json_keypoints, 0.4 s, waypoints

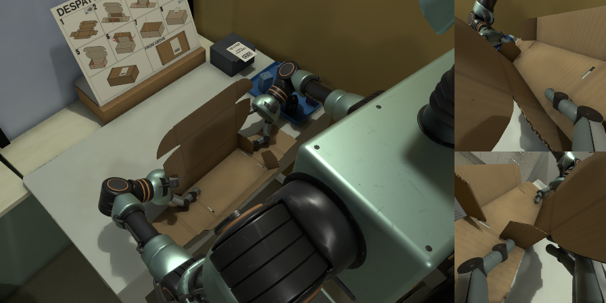R 509 -111 39, -15 87 -47, 72 42 55, 50, tips 0 -34 145, 12 33 147, -12 33 146. L 479 83 32, -2 -89 -46, -76 32 -57, 48, tips 0 32 144, 12 -33 147, -12 -33 146. Base. Camera -22 375 926, 47 -38 -80, -60 -80 3
{"right": {"points": [526.5, -215.8, 94.9, 483.7, -125.5, 19.9, 534.0, -96.6, 58.2], "thumb": [0.0, -33.9, 145.3], "index": [11.5, 32.7, 146.6], "middle": [-11.5, 32.7, 146.4]}, "left": {"points": [481.9, 189.2, 87.6, 453.8, 93.5, 12.8, 505.2, 72.2, 51.6], "thumb": [0.0, 31.7, 144.4], "index": [11.5, -33.1, 146.5], "middle": [-11.5, -33.3, 146.3]}, "base": [0.0, 0.0, 0.000]}

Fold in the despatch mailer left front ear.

{"right": {"points": [523.6, -210.8, 75.9, 481.9, -120.6, 0.0, 531.4, -91.4, 39.9], "thumb": [0.0, -34.2, 145.4], "index": [11.5, 32.5, 146.5], "middle": [-11.5, 33.1, 146.4]}, "left": {"points": [477.3, 189.6, 76.4, 441.7, 97.9, -5.7, 509.5, 69.4, 45.8], "thumb": [0.0, 55.1, 146.1], "index": [11.5, -30.2, 145.8], "middle": [-11.5, -33.5, 146.1]}, "base": [0.1, 0.0, 0.000]}
